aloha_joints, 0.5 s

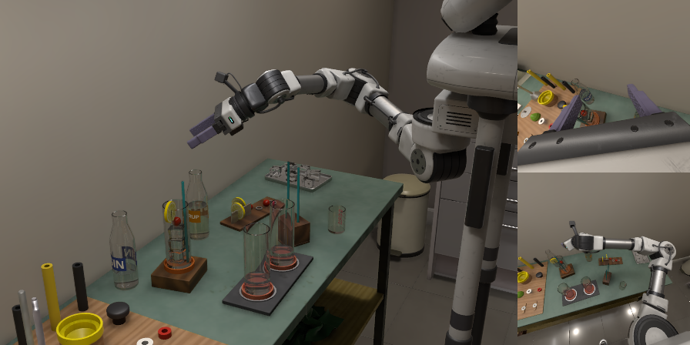R joints 42 102 -71 119 -116 65 59, 772 232 1177, 73 43 -53, 50 -87 -2, 83. Torso joints 652. Base. Camera -67 1458 1701, 44 -81 -39, -88 -47 -1
[0.727, 1.782, -1.234, 2.080, -2.032, 1.126, 1.025, 0.75, 0.652, 0.000, 0.000, 0.000]

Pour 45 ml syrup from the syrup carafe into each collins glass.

[0.725, 1.784, -1.234, 2.080, -2.033, 1.127, 1.026, 0.75, 0.652, 0.010, -0.065, 0.000]
